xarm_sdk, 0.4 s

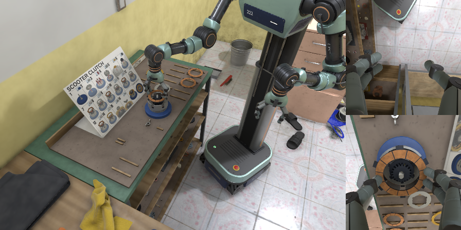R 595 -196 129, 1 -1 -100, 48 -88 1, 75, tips 0 -48 146, 12 44 147, -12 44 147. L 288 277 159, 0 -1 -100, -51 86 -1, 78, tips 0 48 145, 12 -47 147, -12 -47 147. Base. Camera 1068 651 940, -39 -58 -71, -82 57 -1
right.set_servo_cartesian([594.8, -195.5, 129.3, 179.4, -0.1, 28.8])
right.set_gripper_position(506)
right.move_thumb(0.0, -47.9, 145.5)
right.move_index(11.5, 44.2, 146.6)
right.move_middle(-11.5, 44.2, 146.6)
left.set_servo_cartesian([288.4, 277.5, 159.3, -179.6, 0.0, -149.4])
left.set_gripper_position(525)
left.move_thumb(0.0, 48.0, 145.3)
left.move_index(11.5, -47.0, 146.7)
left.move_middle(-11.5, -47.0, 146.7)
base.move(0.0, 0.0, 0.0)

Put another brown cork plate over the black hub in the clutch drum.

right.set_servo_cartesian([594.7, -195.6, 107.9, 179.4, -0.2, 28.8])
right.set_gripper_position(406)
right.move_thumb(0.0, -36.4, 145.3)
right.move_index(11.5, 35.2, 146.3)
right.move_middle(-11.5, 35.2, 146.2)
left.set_servo_cartesian([288.6, 277.5, 159.2, -179.7, 0.0, -149.4])
left.set_gripper_position(529)
left.move_thumb(0.0, 47.8, 145.3)
left.move_index(11.5, -47.6, 146.7)
left.move_middle(-11.5, -47.8, 146.7)
